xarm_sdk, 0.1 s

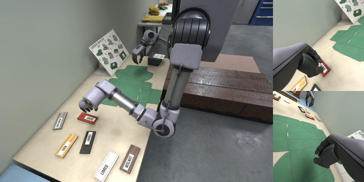R 388 -230 128, 3 7 -100, 66 75 7, 10, tips 15 34 124, 22 59 125, 5 60 126, -12 60 122, -31 61 109. L 483 308 130, 5 -11 -99, -95 30 -8, 11, tips 15 -34 124, 22 -60 125, 5 -59 125, -12 -60 122, -31 -61 109. Base. Camera 48 680 714, 28 -67 -68, -94 -32 -7
right.set_servo_cartesian([387.8, -229.7, 128.0, 176.0, -1.4, 138.5])
right.set_gripper_position(93)
right.move_thumb(15.3, 34.0, 124.4)
right.move_index(21.5, 59.3, 125.5)
right.move_middle(5.0, 59.6, 125.5)
right.move_ring(-11.9, 59.7, 121.9)
right.move_little(-31.0, 61.1, 109.4)
left.set_servo_cartesian([483.2, 307.5, 130.1, -175.2, -4.9, -108.1])
left.set_gripper_position(95)
left.move_thumb(15.4, -33.6, 124.1)
left.move_index(21.6, -59.7, 125.1)
left.move_middle(5.0, -59.1, 125.0)
left.move_ring(-11.9, -59.9, 121.9)
left.move_little(-31.0, -61.0, 109.4)
base.move(0.0, 0.0, 0.0)

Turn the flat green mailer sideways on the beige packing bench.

right.set_servo_cartesian([363.1, -208.7, 113.1, 172.1, -2.2, 147.1])
right.set_gripper_position(94)
right.move_thumb(15.3, 34.1, 124.4)
right.move_index(21.6, 59.3, 126.0)
right.move_middle(5.0, 59.5, 125.5)
right.move_ring(-12.3, 59.6, 122.0)
right.move_little(-31.1, 61.1, 109.4)
left.set_servo_cartesian([521.4, 262.9, 118.3, -171.2, -5.5, -120.0])
left.set_gripper_position(97)
left.move_thumb(15.3, -33.4, 124.4)
left.move_index(21.6, -60.1, 125.0)
left.move_middle(5.0, -58.9, 125.0)
left.move_ring(-12.3, -59.5, 121.9)
left.move_little(-31.2, -60.9, 109.4)
